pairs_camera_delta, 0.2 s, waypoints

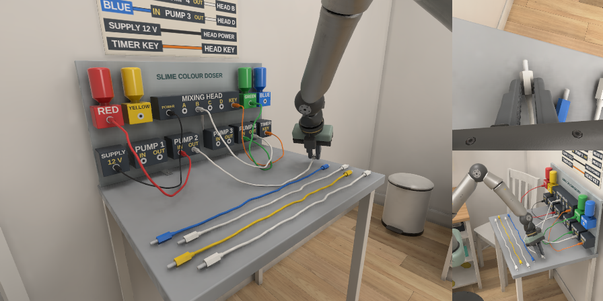R 295 14 799, 31 66 68, 86 11 -50, 14. Camera 287, -4 -96 -28

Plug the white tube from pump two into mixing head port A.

position x=-7 y=-30 z=-31 rotation rx=-0.3 ry=-5.9 rz=-1.8 grip=-13
